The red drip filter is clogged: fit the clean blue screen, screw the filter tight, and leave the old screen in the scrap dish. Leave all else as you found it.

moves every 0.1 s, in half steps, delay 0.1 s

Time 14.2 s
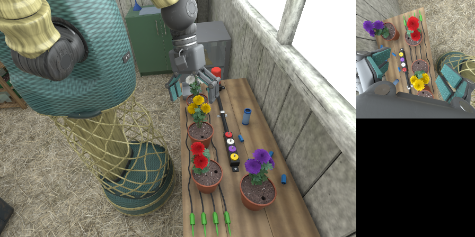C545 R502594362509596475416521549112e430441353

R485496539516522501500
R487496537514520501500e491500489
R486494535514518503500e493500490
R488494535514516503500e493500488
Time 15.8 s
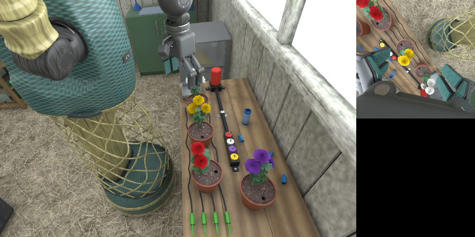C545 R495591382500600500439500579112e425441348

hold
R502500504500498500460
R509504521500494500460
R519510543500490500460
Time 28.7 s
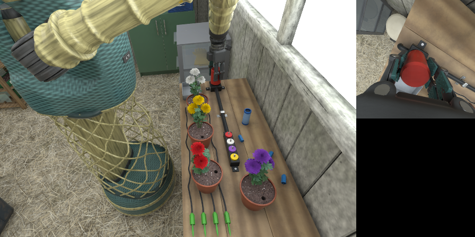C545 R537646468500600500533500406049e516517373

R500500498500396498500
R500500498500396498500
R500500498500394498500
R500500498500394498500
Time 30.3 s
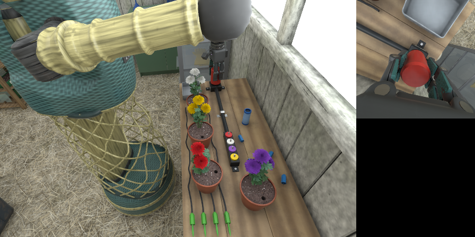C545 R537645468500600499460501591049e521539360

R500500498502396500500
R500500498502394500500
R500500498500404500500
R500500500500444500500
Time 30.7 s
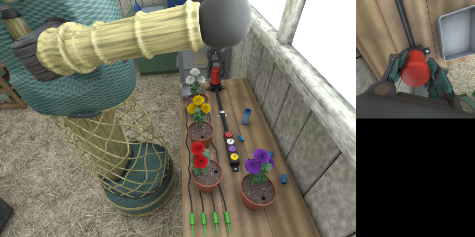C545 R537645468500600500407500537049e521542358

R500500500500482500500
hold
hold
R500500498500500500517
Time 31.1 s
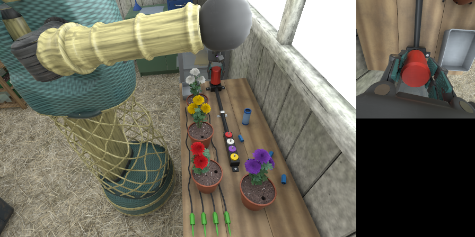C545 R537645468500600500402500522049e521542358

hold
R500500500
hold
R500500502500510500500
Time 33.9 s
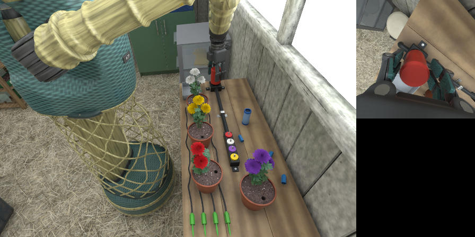C545 R537645468500600500527500404066e516517373

hold
hold
R500498502500500500460
R500500502500500500460
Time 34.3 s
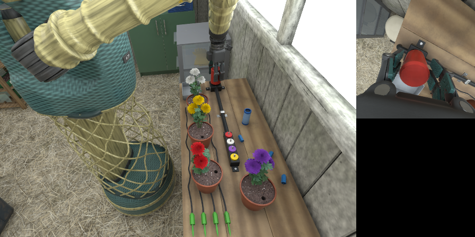C545 R537645468500600500519500402066e516516374

R500500500500500500460
R500502498498500500490
R500502498498490500490
R500500498500452500490
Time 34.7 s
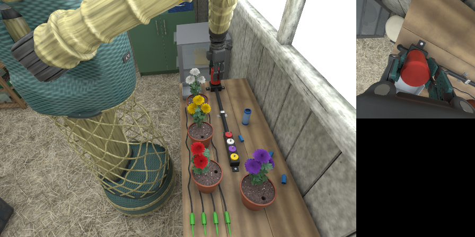C545 R537645468500600500519500402051e516516374

R500500498500414500500
R500500498500398500500
R500500498500396498500
R500500498500394498500
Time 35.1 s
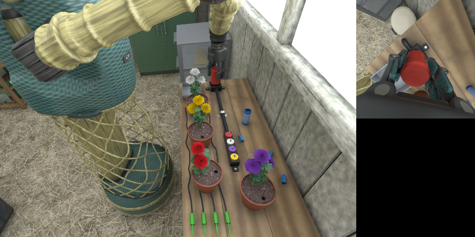C545 R537645468500600500566500425050e517521370

R500500498500394498500
R500500498500394498500
R500500498500396498500
R500500498500396498500
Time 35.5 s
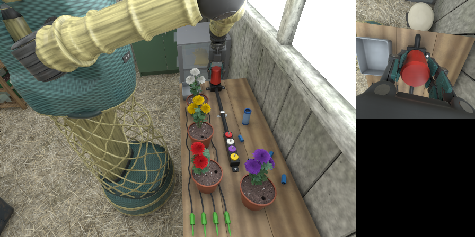C545 R537645468499600500600501503051e519530365

R500500498502394498500
R500500498502394498500e501514490
R500500498502394498500
R500500498502396498500
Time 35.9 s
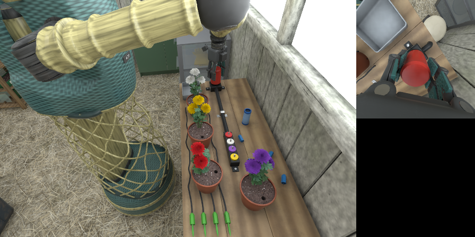C545 R537645468499600500575501566051e520533363

R500500498502396498500
R500500498502394498500
R500500498502394498500
R500500498502394498500
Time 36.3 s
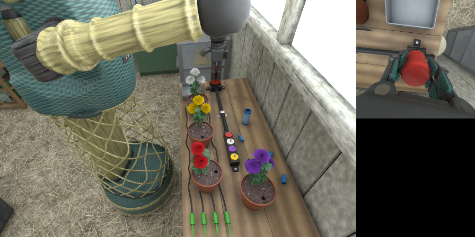C545 R537645468499600499507501600050e520537361

R500500498502394500500
R500500498502396500500
R500500498502396500500
R500500498500394500500
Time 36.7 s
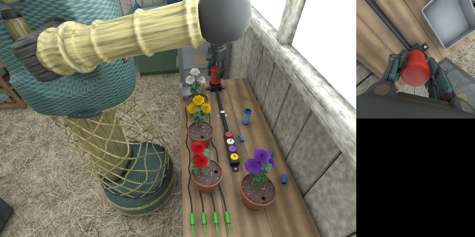C545 R537645468501600500428501569050e520540359

R500500498500404500500
R500500500500442500500
hold
hold
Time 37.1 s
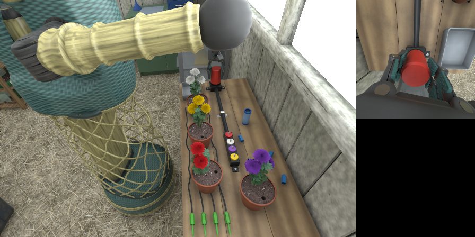C545 R537645468500600500402500521050e521542358

R500502498500500500516
hold
R500500500
hold
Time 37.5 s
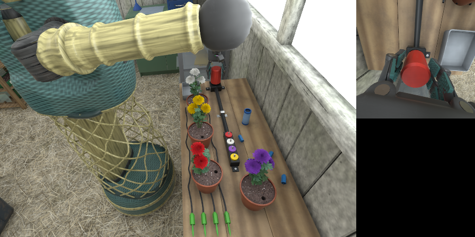C545 R537645468500600500402500521066e521542358

hold
R500500500500526502500
R500500500500570502500
R500500500500596500500
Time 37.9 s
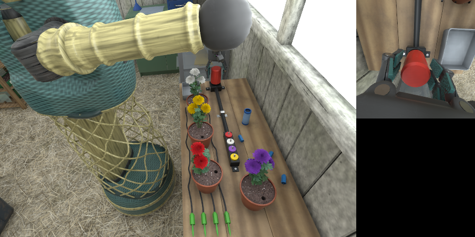C545 R537645468500600500404500528066e521542358

R498500502500602500500
R498500500500604500500
R500498500500606502500
R502498500500604502500
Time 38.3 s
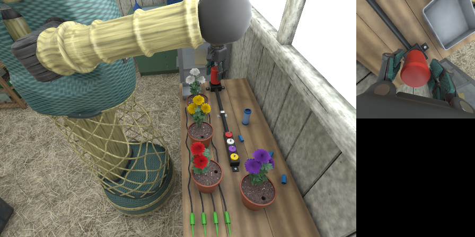C545 R537645468500600500449500586067e520539359

R500500500500604502500
R500500500500604500500
R500498500500604500500
R500498500500604502500
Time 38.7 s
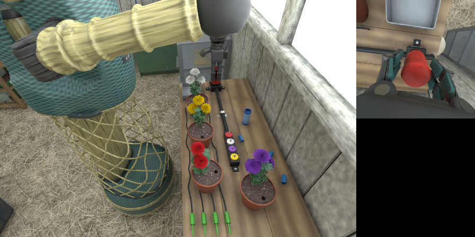C545 R537645468500600500525500597066e520535361

R500500500500604502500
R500500500500604500500
R500500500500604500500
R498500500500604502500
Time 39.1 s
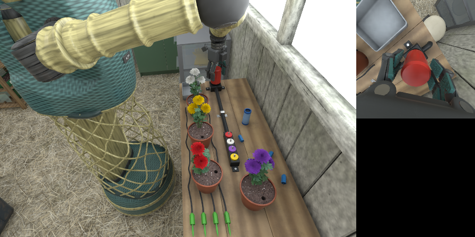C545 R537645468500600500586500551066e519531363

R498500500500604502500
R500498500500604500500
R500498500498604500500
R500500502500604502500
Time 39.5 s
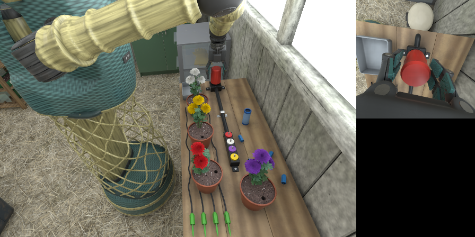C545 R537645468500600500594500466066e518524368

R500500500500604500500
R500500498500604500500
R500498500500604500500
R500500502500578502500
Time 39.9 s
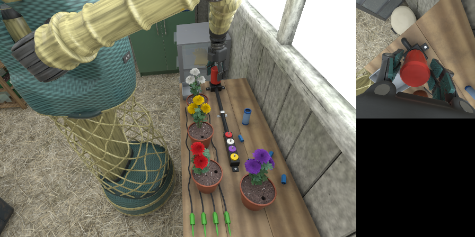C545 R537645468500600500552500414066e517519371

R500500502500534500500
hold
R498500498500500500500
R500498498500500500460
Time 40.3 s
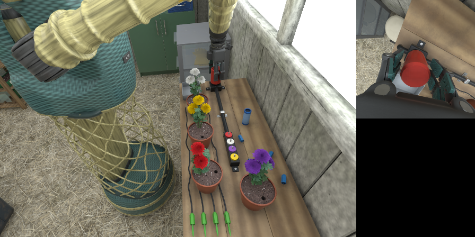C545 R537645468500600500519500402066e516516374

R500500500500500500460
R500500500500500500460
R500500498500500500460
R500500498500498500490
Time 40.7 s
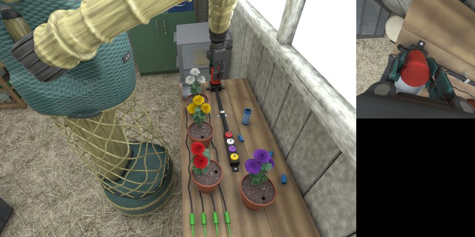C545 R537644468500600500519500402051e516516374

R500500500500472500490
R500500500500432500490
R500500498500404500500
R500500498500396500500
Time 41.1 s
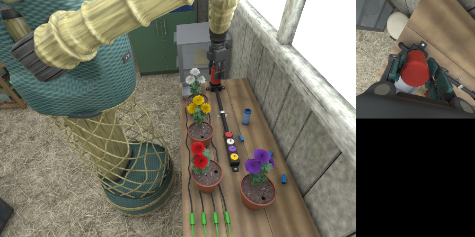C545 R537644468500600500550500413051e517520370

R500500498500396498500
R500500498500396498500
R500500498500396498500
R500500498500396498500
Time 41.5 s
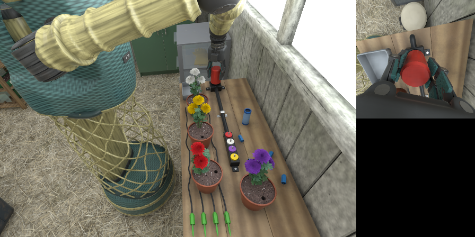C545 R537644468500600500594500465051e518526366

R500500498500396498500
R500500498500396498500
R500500498500394498500
R500500498502396498500
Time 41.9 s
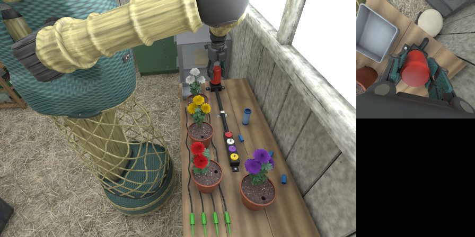C545 R537644468499600500591501541051e519532363

R500500498502396498500
R500500498502396498500
R500500498502396498500
R500500498502394498500
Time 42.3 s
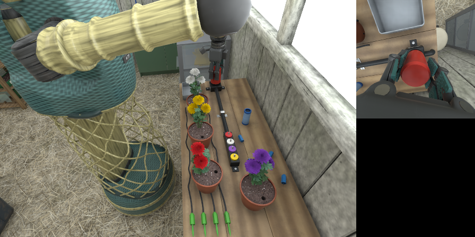C545 R537644468499600499526501596051e520537361

R500500500504396498500
R500500500504396498500
R500500500504396498500
R500500500504396500500
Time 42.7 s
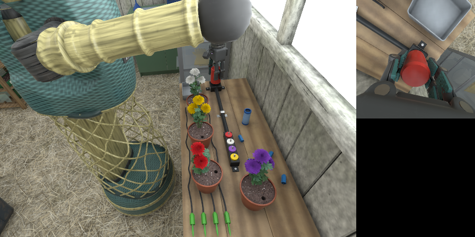C545 R537644468500600499451501587051e520540360

R500500500502396500500
R500500500502396500500
R500498500502422500500
R500494500502464500500
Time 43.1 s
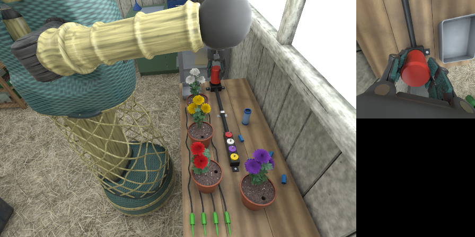C545 R537644468500600499407501536051e521542358

R500492500500492500500
hold
hold
R500496502500502500500
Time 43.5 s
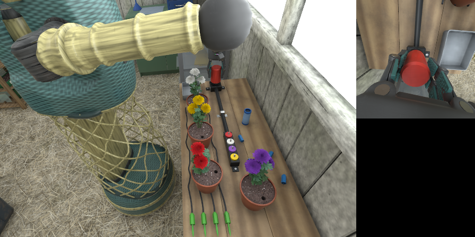C545 R537643468500600500402500521051e520542357

R500478500500510500500
R498454500500520500500
R498424500500534502500
R500402500500546502500
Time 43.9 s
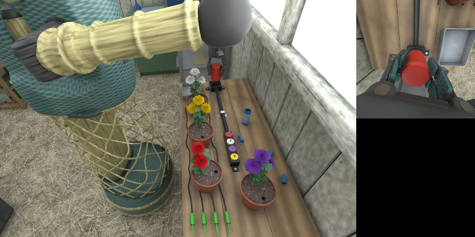C545 R537636468500600500405500531051e519536356

R506392494500558500500
R509402483500568500500
R522458464500576502500
R536524443500578502500
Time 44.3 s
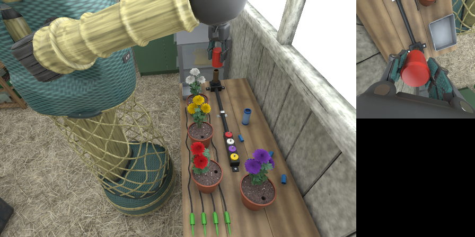C545 R538615466501600500429500571051e514523352

R544572435500570502500
R542588437500560500500
R536590443498552500500
R533582450498546500500
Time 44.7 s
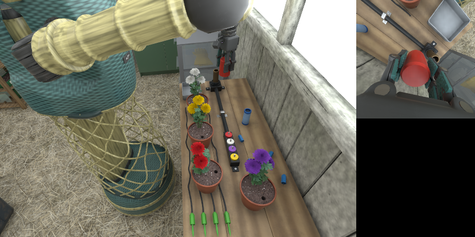C545 R546628454499600501468499595051e514528346

R527570458500538498500
R522554464500530498500
R511538479500522500500
R504526494500514500500
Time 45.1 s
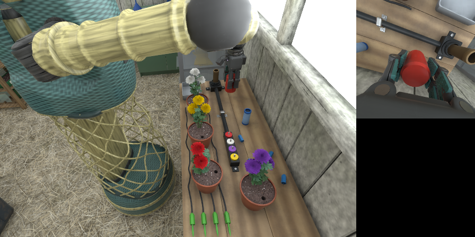C545 R552644444500600500497500600051e515535342

R500514502
hold
R498498500500500500500
hold
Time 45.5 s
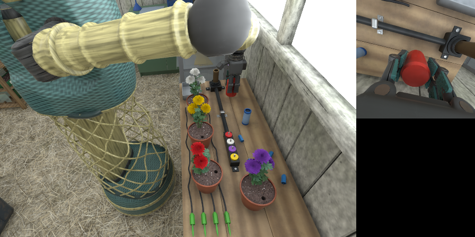C545 R553647443500600500503500600051e515537342

hold
hold
R500516500
R500530502
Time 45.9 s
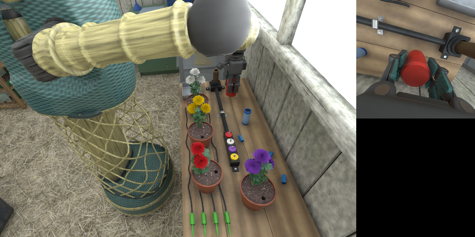C545 R553647443500600500503500600051e515537342

R500536502
R502530500
R500522500
R500516500
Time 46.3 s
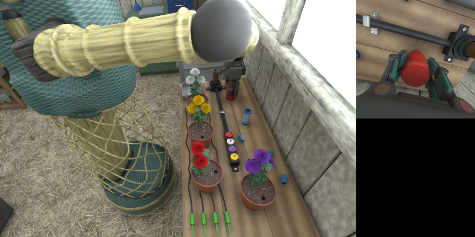C545 R553655443499600500503500600051e516541343

hold
hold
hold
hold
R500500500500500500517
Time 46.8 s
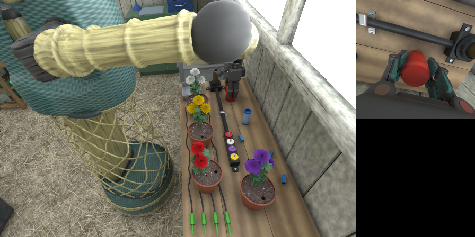C545 R553656443500600500503500600051e517542344

hold
hold
hold
R500490500
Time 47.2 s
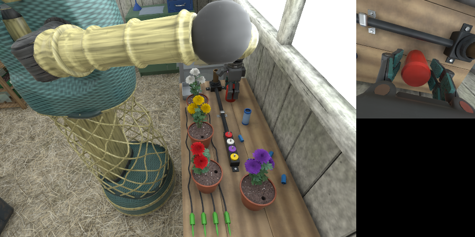C545 R553656443500600500503500600068e517542344

R500470500
R496444504
R493420511
R482412527
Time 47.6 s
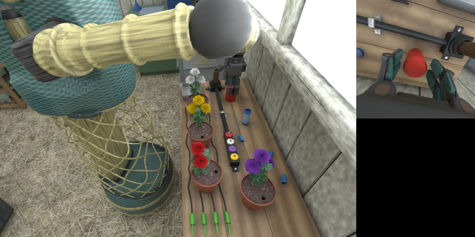C545 R552648444500600500503500600068e516538343

R468418552
R455442571
R446468586
R447498582
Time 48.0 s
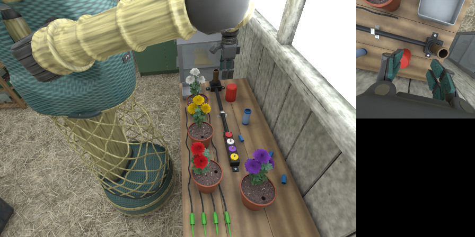C545 R545632456500600500503500600068e515528348

R458528565
R473548542
R487552519
R496542504
